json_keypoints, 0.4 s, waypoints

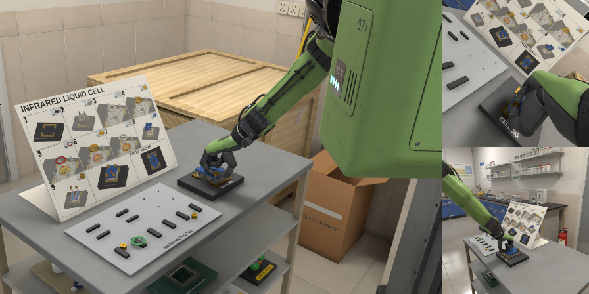R 181 -647 45, 0 0 -100, 87 -50 0, 3, tips 19 34 106, 18 59 108, 7 44 69, -10 42 62. Base. Camera 320 457 658, -12 -90 -42, -99 10 7
{"arm": {"points": [181.0, -646.3, 165.4, 171.1, -641.1, 45.4, 190.9, -652.5, 45.5], "thumb": [18.8, 33.8, 106.3], "index": [18.3, 58.9, 108.3], "middle": [6.6, 44.4, 69.4], "ring": [-9.8, 41.8, 61.8]}, "base": [0.0, 0.0, 0.000]}

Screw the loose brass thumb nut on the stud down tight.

{"arm": {"points": [181.4, -646.7, 166.2, 169.5, -640.2, 46.2, 192.7, -653.7, 46.1], "thumb": [10.0, 32.2, 105.6], "index": [25.9, 61.8, 107.5], "middle": [6.6, 44.4, 68.6], "ring": [-9.8, 41.7, 61.0]}, "base": [0.0, 0.0, -0.001]}
